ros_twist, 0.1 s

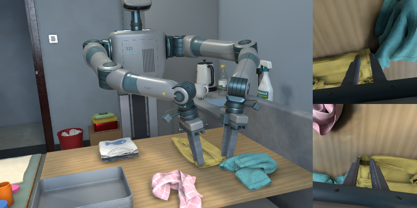R 736 95 29, -1 19 -98, -100 -5 0, 28. L 729 211 28, 1 -17 -99, 100 5 0, 26. Base. Camera 1679 -246 478, -95 20 -23, 21 98 -5

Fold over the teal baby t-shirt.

right_twist: {linear: {x: 0.000, y: 0.000, z: 0.000}, angular: {x: 0.00, y: 0.00, z: 0.00}}
right_gripper: {position: 0.028}
left_twist: {linear: {x: 0.000, y: 0.000, z: 0.000}, angular: {x: 0.00, y: 0.00, z: 0.00}}
left_gripper: {position: 0.026}
cmd_vel: {linear: {x: 0.000, y: 0.000}, angular: {z: 0.00}}
